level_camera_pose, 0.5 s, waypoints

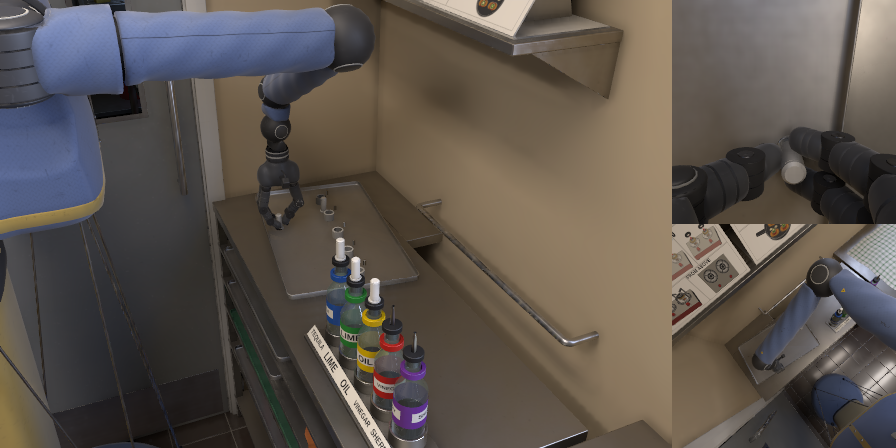R -153 884 1555, 0 100 0, -96 0 -26, 1, tips 0 -12 177, 15 13 178, -15 11 178. Base. Camera 919, 0 50 86, 100 0 0
R462721639500600500404500474001t500500500i500500500m500500500 B500500500

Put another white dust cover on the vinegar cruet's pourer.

R462715637500600500404500474000t500508497i500495498m500493497
